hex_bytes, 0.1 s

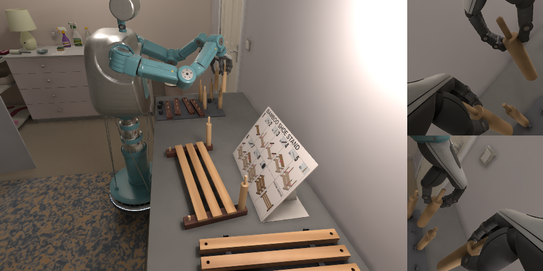R 130 470 1400, 0 100 0, 72 0 70, 18, tips 15 29 124, 21 64 126, 4 61 125. L 90 511 1533, 0 100 0, -100 0 -1, 18, tips 15 -30 124, 22 -65 125, 4 -61 125. Base. Camera 767, 0 55 83, 100 0 0

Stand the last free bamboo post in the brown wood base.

7707787F87FE800841F798008008008008008008008008007F580F71F800800800F7E800800800800800800800800800800800800
